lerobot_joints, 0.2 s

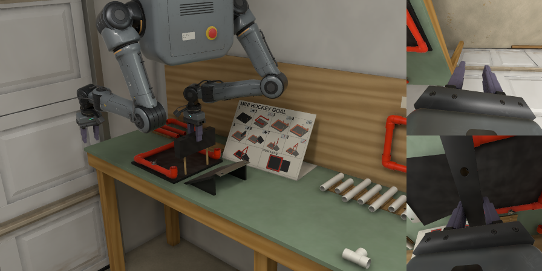R joints -31 19 -28 122 -4 -86 116, 194 -144 172, 0 0 -100, 98 18 0, 40. L joints -23 -9 9 124 11 -85 -24, 336 290 234, 25 0 -97, 0 100 0, 41. Torso joints 769. Base. Camera -1354 817 873, 78 -51 -36, -56 -83 -4
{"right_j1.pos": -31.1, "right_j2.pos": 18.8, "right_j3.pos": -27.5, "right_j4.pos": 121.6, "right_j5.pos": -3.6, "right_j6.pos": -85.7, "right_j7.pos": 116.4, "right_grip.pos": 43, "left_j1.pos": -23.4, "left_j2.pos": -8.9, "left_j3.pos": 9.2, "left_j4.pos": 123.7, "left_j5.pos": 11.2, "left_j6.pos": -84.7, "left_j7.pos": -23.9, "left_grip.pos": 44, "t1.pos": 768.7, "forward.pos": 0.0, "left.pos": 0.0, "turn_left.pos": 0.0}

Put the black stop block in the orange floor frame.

{"right_j1.pos": -30.7, "right_j2.pos": 18.9, "right_j3.pos": -27.8, "right_j4.pos": 120.0, "right_j5.pos": -3.4, "right_j6.pos": -84.4, "right_j7.pos": 116.5, "right_grip.pos": 32, "left_j1.pos": -23.4, "left_j2.pos": -8.9, "left_j3.pos": 9.2, "left_j4.pos": 123.7, "left_j5.pos": 11.2, "left_j6.pos": -84.7, "left_j7.pos": -23.9, "left_grip.pos": 44, "t1.pos": 768.8, "forward.pos": 0.0, "left.pos": 0.0, "turn_left.pos": 0.0}
